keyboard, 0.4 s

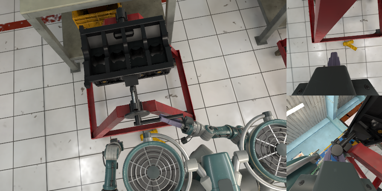R 29 972 191, -90 -36 25, -11 74 67, 18. L -208 1217 109, -6 95 29, 99 1 17, 0. Camera 1690, -6 96 29, 100 6 0

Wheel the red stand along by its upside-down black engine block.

R> d42 w7 x18 L> d1 w1
